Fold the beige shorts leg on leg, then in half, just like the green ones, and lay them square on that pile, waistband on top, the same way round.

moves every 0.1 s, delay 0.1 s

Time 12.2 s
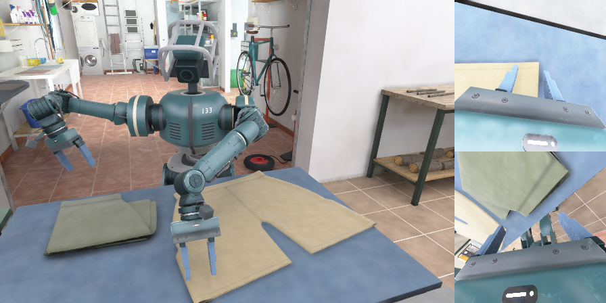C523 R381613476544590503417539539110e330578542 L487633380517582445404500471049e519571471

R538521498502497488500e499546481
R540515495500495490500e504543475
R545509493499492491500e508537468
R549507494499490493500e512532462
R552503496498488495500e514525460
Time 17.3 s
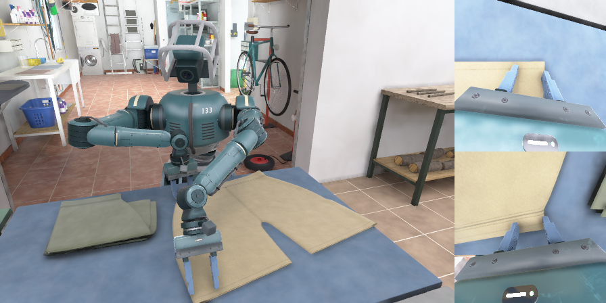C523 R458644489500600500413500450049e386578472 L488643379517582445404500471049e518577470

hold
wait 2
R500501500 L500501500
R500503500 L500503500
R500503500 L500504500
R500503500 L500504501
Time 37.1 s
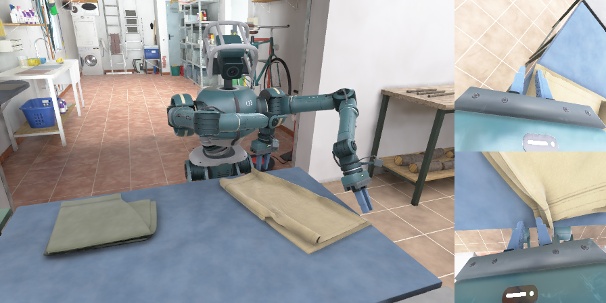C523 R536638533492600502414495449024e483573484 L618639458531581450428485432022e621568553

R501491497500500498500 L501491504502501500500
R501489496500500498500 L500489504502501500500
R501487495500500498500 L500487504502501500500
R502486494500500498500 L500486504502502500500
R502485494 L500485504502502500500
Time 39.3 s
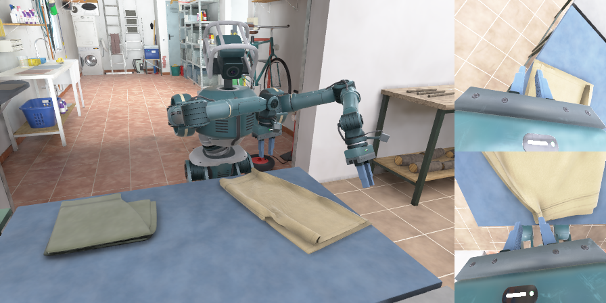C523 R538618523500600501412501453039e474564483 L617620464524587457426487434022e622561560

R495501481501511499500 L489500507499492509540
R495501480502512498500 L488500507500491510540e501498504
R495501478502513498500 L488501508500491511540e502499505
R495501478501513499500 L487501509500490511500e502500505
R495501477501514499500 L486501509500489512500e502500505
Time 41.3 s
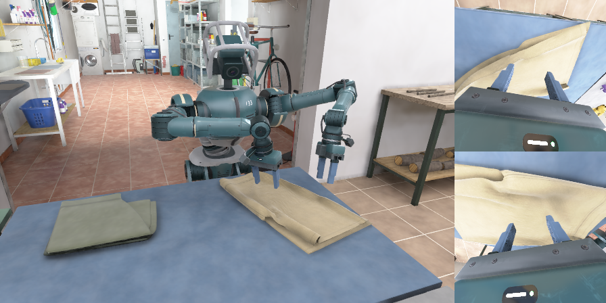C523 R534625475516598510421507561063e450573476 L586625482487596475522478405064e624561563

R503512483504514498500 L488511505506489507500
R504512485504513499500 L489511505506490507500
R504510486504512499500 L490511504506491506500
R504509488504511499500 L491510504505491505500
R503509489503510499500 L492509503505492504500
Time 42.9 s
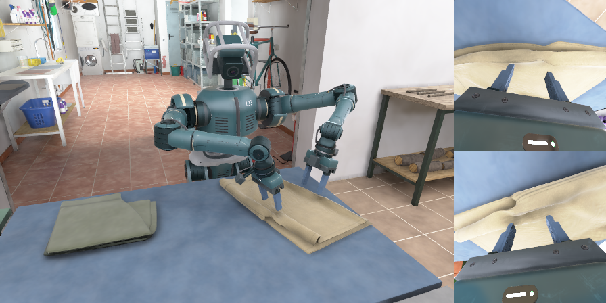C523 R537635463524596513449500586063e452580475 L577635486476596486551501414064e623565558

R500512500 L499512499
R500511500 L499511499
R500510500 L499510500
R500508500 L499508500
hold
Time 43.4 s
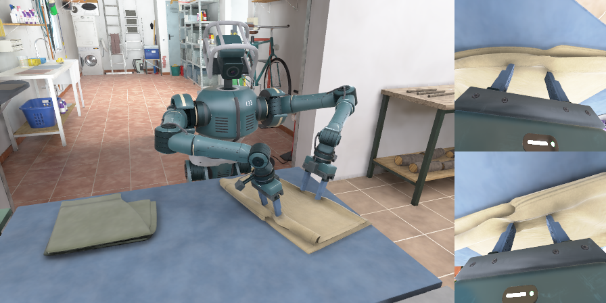C523 R538641462524596514449500586063e452584475 L576641485476596486551501414064e622567557

R500501500 L500501500
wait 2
L500501500
R500502500 L500502500
R500504500 L500503500
R500504500 L500503500
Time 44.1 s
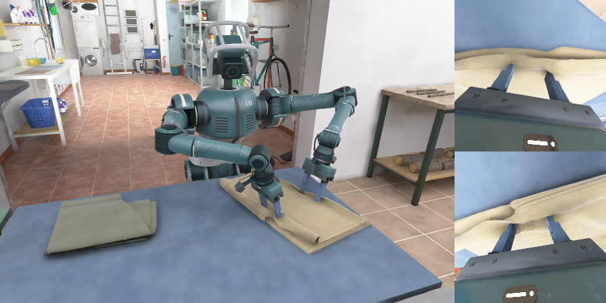C523 R538642462524596514449500586063e452584475 L576642485476596486551500414064e622567556

R500504500 L500503500
R500505500 L500503500
L500504500
L500504500
L500504499
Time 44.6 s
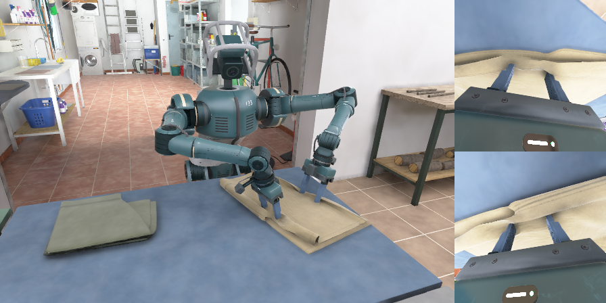C523 R538643462524596514449500586063e452585475 L576644485476596486551500414064e622568556

L500504500
hold
R500505500 L500504500
hold
hold
hold
R500504500
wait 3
R500504500500500500490 L500504500500500500490
R500505500500500500490 L500504500500500500490
R500504500500500500490 L500504500500501500490
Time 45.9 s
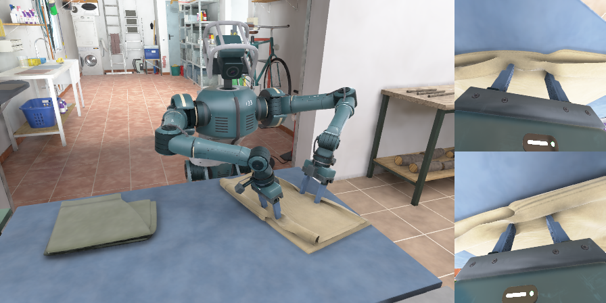C523 R538643463524596514449500586061e452585475 L576644485476596486551500414063e623568556

R500504500500500500490 L500504500500501500490
R500505500500500500490 L501504500500500500490
R500505499500500500490 L501504500500500500490
R500504499500500501490 L501504500500500500490
R500504499500500501490 L501504499500500500490
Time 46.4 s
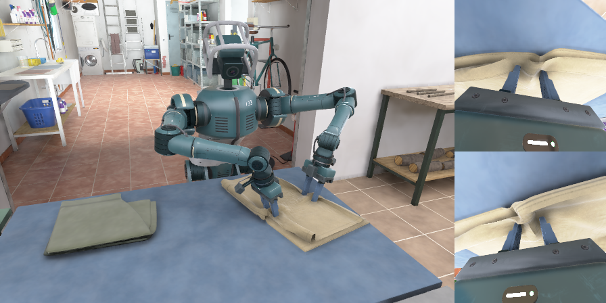C523 R538643463525596514449500586035e452585475 L576644485476596486550500414036e623568556

R499505500500500500490 L501504499500500500490
R499505500500500500490 L500504500500500499490
R500504500501500500490 L500504500500499499490
R500505499501500501492 L500504500501500500491
R500505499500500501492 L500504501501500500492
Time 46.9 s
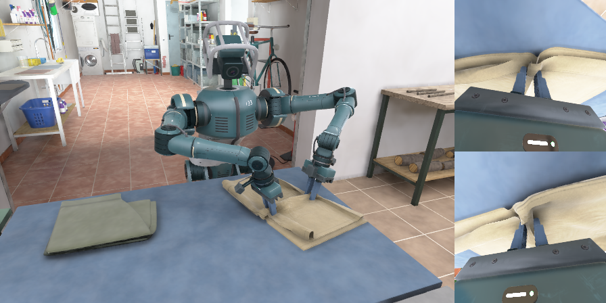C523 R538643463524596514449500586016e452585475 L576644485477596485551499414017e623568556

R500504499500500500493 L500505501501500500494
R500504499500500500493 L500505501501500500494
L500505501501500500494
L500504501500500500494
R500505499
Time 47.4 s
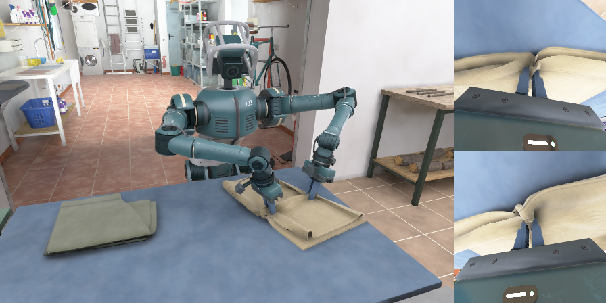C523 R538643463524596515449500586008e452585475 L576644485476596485551499414008e622568556

L500505501
hold
hold
hold
hold
R500504499
hold
hold
hold
R500505499 L500504501
hold
L500505501
hold
hold
R499504499
hold
R500505499
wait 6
R500504499
hold
hold
R500505499
hold
hold
hold
hold
R499504499
hold
R500505499
hold
L500504501
hold
hold
R499501499 L500501501
R499498499 L500498501
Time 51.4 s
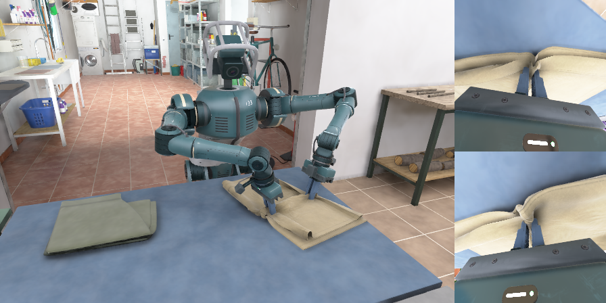C523 R538643463524596515449500586007e452585475 L576644485477596485551499414008e623568556

R499494499 L500493502501500500500
R499489500 L500489502
R499487500 L500487502501500500500
R499486500 L500486501
R499486500 L500486501
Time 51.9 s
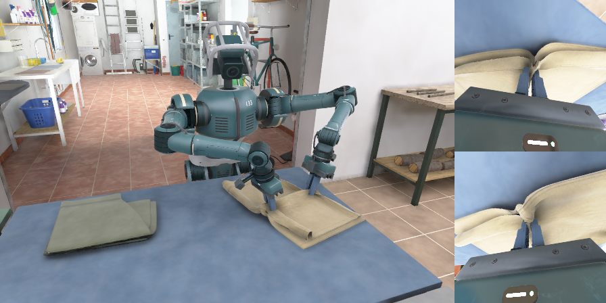C523 R537639463524596515449499586007e452583475 L576639486476596486551500414008e623567557

R499486500499501500500 L500486501
R499487500 L500487501
R499488500 L500488501501500500500
R499490500 L500490502
R499492500 L500492501
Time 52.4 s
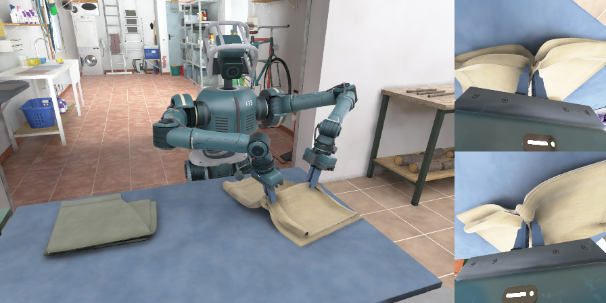C523 R537632463524596514450500586007e451580475 L576632486476596487551501414008e623564559

R499495500500500501500 L500495501
hold
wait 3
R500499499 L501499500
R500494499e500492500 L501494500e499491500
R499486499e499484500 L501486500e499483500
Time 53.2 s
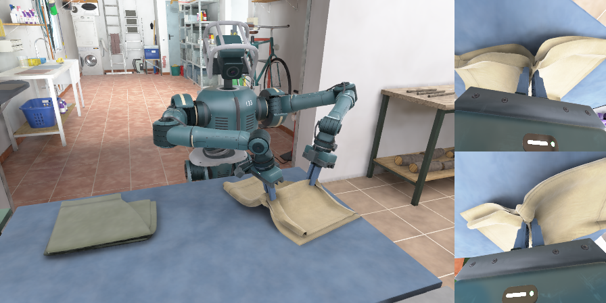C523 R537630463523596514450500586007e451577475 L576630487476596487551501414008e623562559

R499478499e499479500 L500479500e500479500
R499474499e500476500 L500475500e500477501
R500475499e500477500 L501476500e500477501
R500477500e500478500 L501477501e500478501
R500479500e500479500 L501479500e500479500
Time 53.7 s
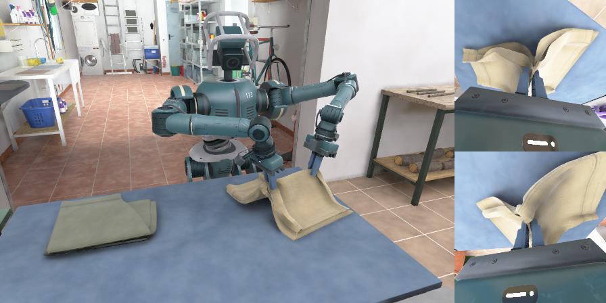C523 R537618463524596514450500586007e451568476 L575619486476596487551501414008e622552559

R499480500e499479500 L501480500e500479500
R499480499e499479500 L500480500e500479500
R500480499e500479500 L500480501e500479500
R500479499e500479500 L501480501e500479500
R500480500e500479500 L501481500e500479500
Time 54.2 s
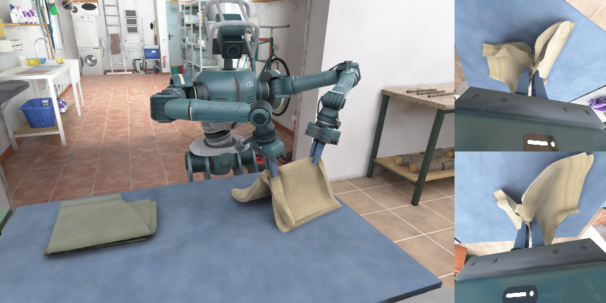C523 R537607463524596514450500586007e451556476 L575607487476596487551501414008e622541559

R499483499e499481500 L501483500e500480499
R499489499e499486500 L500490500e500485499
hold
hold
L501500500
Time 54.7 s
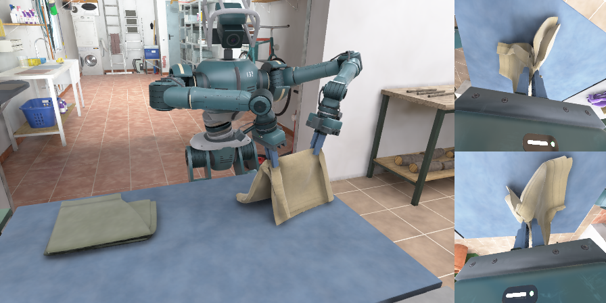C523 R537600463524596514450500586007e451548475 L575601487476596487551501414008e622533559

hold
hold
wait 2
R499495500 L500495501
R499490502 L500490502
R498487503 L499487503
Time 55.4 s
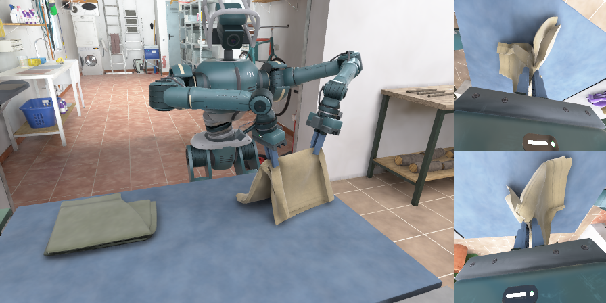C523 R537599464524596514450500586007e451548475 L575599487476596487551501414008e622533559

R497485503 L498485503
R496484504 L497484504499501500500
R496483505 L497483505
R495482506500501500500 L497482506500501499500
R494481507 L496482506500501499500
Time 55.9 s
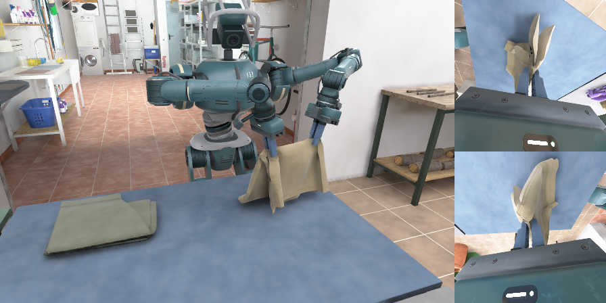C523 R535591466524596514450500586007e449544476 L574591489476596486550500413008e623530562

R493482508500501500500 L494483507
R493482509 L494483508500501500500
R492484511500501500500 L493484509
R491486512 L492486510500501500500e499491506
R490488513500501500500 L491488511500502500500
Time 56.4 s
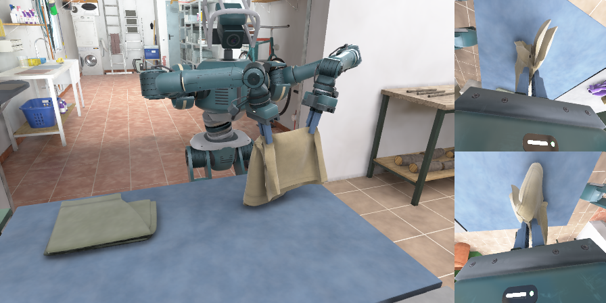C523 R531582471524596513452500587007e445540477 L570582493476596486549500413008e622527564

R489488514500502500500 L491489512
R488489515 L490490513500502500500
R487490516500501500500 L489490514
R486490518500502500500 L487491516500502499500
R485490519500502500500 L486491517500502499500
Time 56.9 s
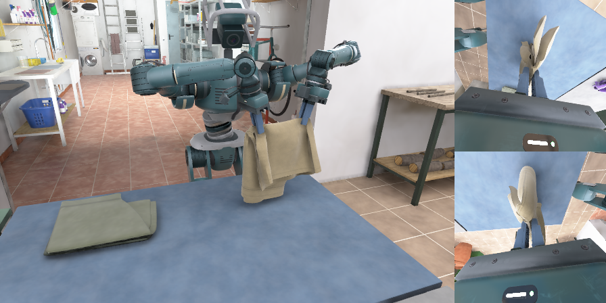C523 R525577479525596512454501589007e438537478 L565577499475596487546500411008e622524567

R484491521500502500500e482491506 L485491517500503500500
R483491522500502500500 L485492518
R482491522501502500500 L484493520501502500500e498492506
R481492523501502500500 L483493520501503500500e497491505
R480494523500503501500 L482494520500503500500
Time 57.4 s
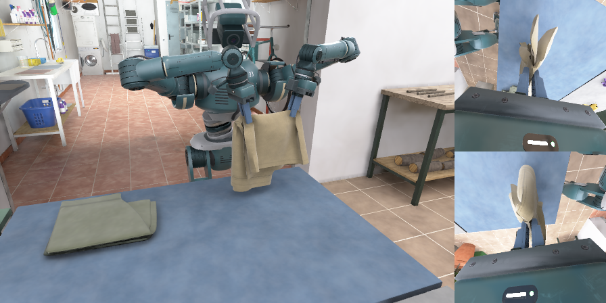C523 R516572491525596511457501590007e429533481 L556573509475596488542500409008e622520570

R481494523500503501500 L483495520500503500500
R481495523501502500500 L483496521
R481496523501502500500 L483497520501502500500
R481497522500502500500 L484497519500503500500
R483497521500502500500 L485497518500503500500
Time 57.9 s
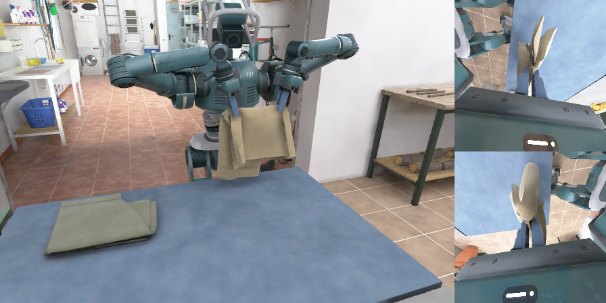C523 R505570503526596510462501592007e419532485 L547570520475596489538500408008e620517572

R484498520500502500500 L486498517e495491502
R485498518500502500500 L486499516500502500500
R486499516 L488499515
R488499514501501501500 L490500512501502500500
R493499508 L495500507
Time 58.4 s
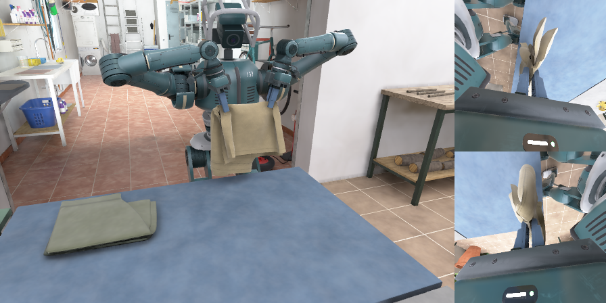C523 R497569513526596509465501594007e411531489 L539570529474596490535499406008e618513572

hold
hold
hold
L500500500
hold
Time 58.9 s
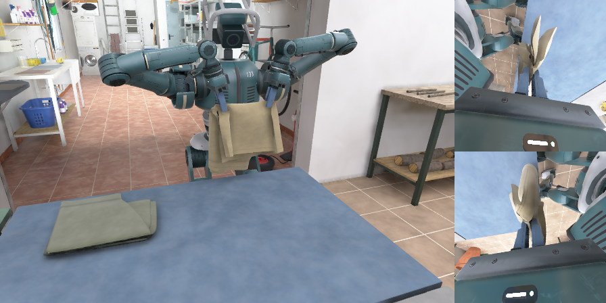C523 R496569514526596509465500594007e411531489 L538570529474596491534500406008e618513572

hold
hold
hold
B500498500
B500496500
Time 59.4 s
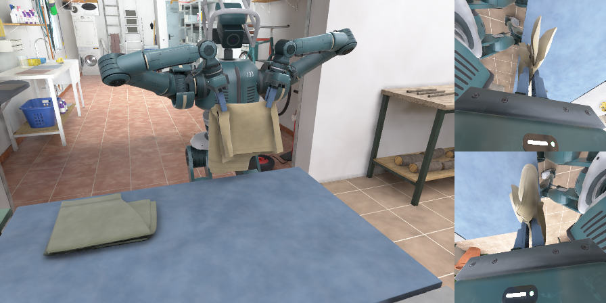C523 R496569514526596509465500594007e411531489 L538570529474596491534500406008e617513572

B500494500
B500492500
B500489500
B500486500
B500483499
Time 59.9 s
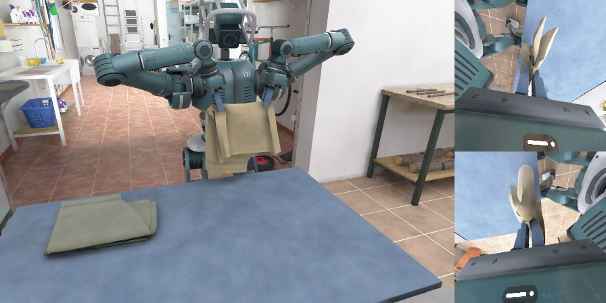C523 R491569512525596509465500594007e406531487 L533570528474596491534500406008e612513570

B500481499
B500479500
B500477500
B500474500
B500472500
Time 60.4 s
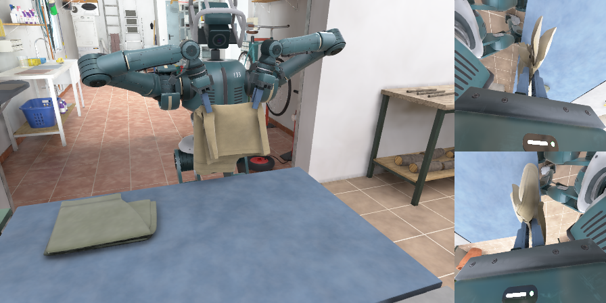C523 R481569509525596509465500594007e397531484 L523570524474596491534500406008e604513567

B500471500
B500469499
B500467499
B500466499
B500464500
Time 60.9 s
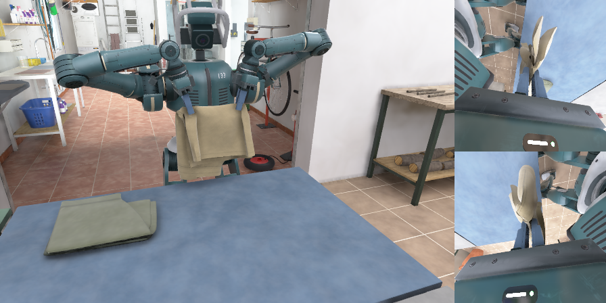C523 R465569503526596509465500594007e382531479 L507570518474596491534500406008e589513561

B500463500
B500462500
B500462499
B500461499
B500460499
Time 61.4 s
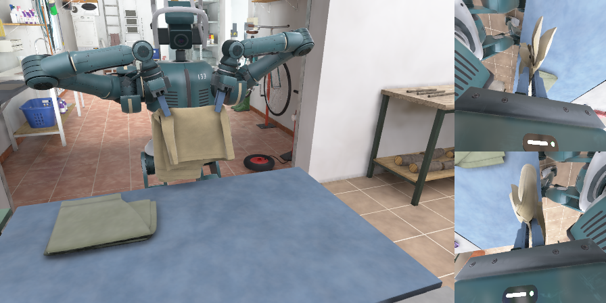C523 R446569496526596509466500594007e363531472 L488570511474596491534500406008e570513554

B500460500
B500460500
B500460500
B499460499
B499460499
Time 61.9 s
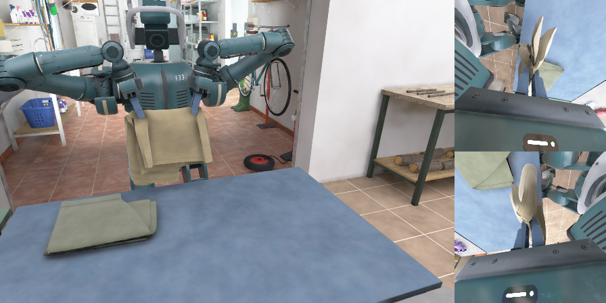C523 R426569489526596509466500594007e342531465 L468570504474596491534500406008e549513547

B500461499
B500462500
B500463500
B500463500
B500465499
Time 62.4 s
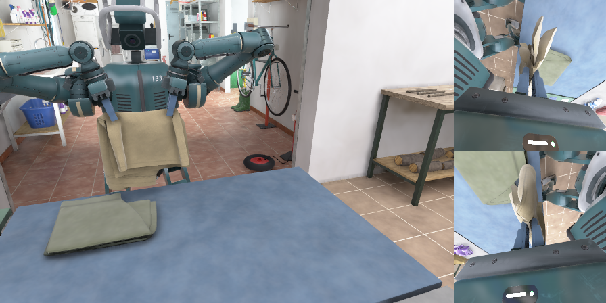C523 R406569482526596509466500594007e322531459 L448570497474596491533500406008e529513540

B500466499
B500468500
B500469500
B500471500
B500473500
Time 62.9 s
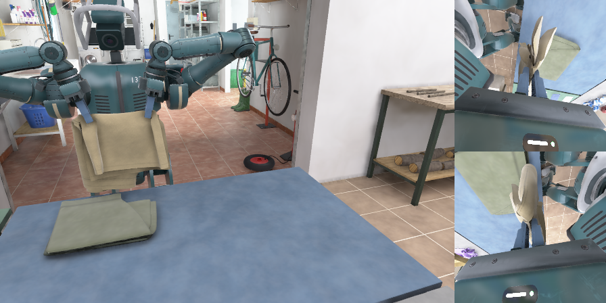C523 R389569476526596509466500594007e305531453 L431570491474596491533500406008e512513533

B500475500
B500477499
B500480499
B500482500
B500485500
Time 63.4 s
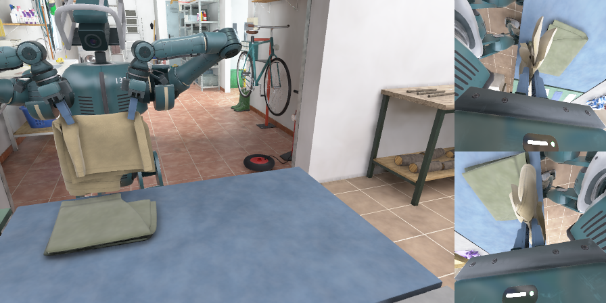C523 R377569472526596509466500594007e292531448 L419570487474596491533500406008e500513529

B500487500
B500490500
B500492500
B500494500
hold
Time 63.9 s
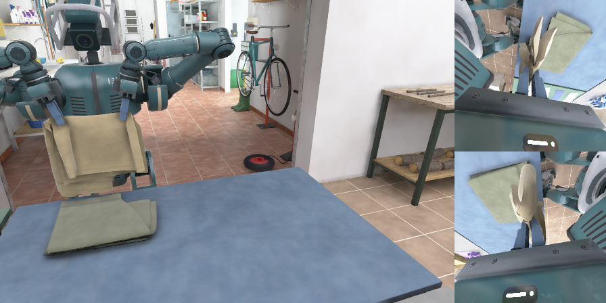C523 R371569470526596509466500594007e286531446 L413570485474596491533500406008e494513527

hold
hold
hold
hold
hold
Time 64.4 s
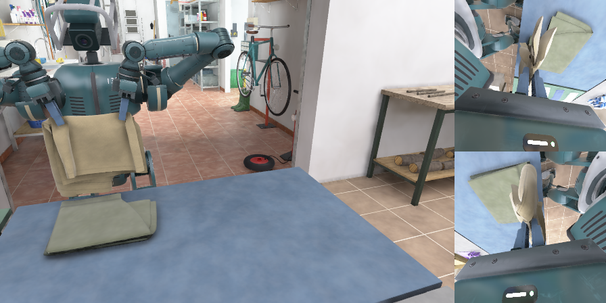C523 R371569470526596509466500594007e286531446 L413570485474596491533500406008e493513526

hold
hold
hold
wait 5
R499500503501500500500 L499500503501500500500
R498500505503500501500 L498500505502500501500
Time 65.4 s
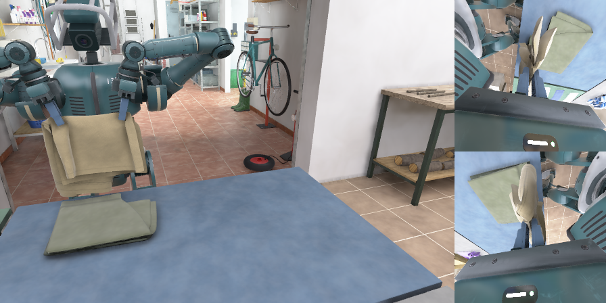C523 R371569470526596510466500594007e285531446 L413570485474596491533501406008e493513526

R498500507504500501500 L498500507503500501500
R498500508504500501500 L498501508504500501500
R497501509504501502500 L498502509505500501500
R497502509504501502500 L497502509505501501500
R497503510505500502500 L497503509505501502500
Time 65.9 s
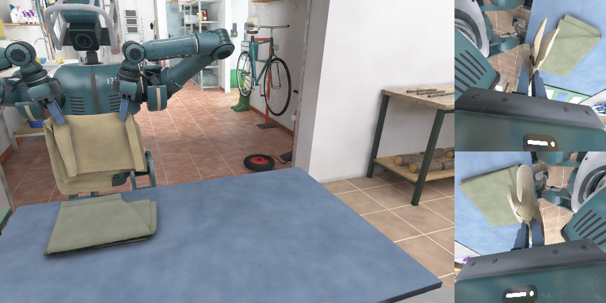C523 R370570474523596516467493594007e286532446 L412570489472596498533507406008e493513526

R497504510505500501500 L497504510505500502500
R497505510505500501500 L497505510505500502500
R496505509506501502500 L497506510505500501500
R497506508506501502500 L498507508505500501500
R497507508505500502500 L498507508505500502500
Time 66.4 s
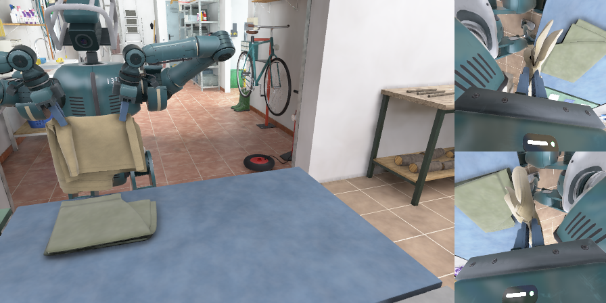C523 R368573479520595525468483593007e286533445 L410573494469595506533517407007e494515525

R497508508505500502500 L498507507505500502500
R498508506505500502500 L498508507505500502500
R498509505505500501500 L498510506505501502500
R498510505505500501500 L498511505505501502500e500503495
R498512505505500502500 L499512504505500501500
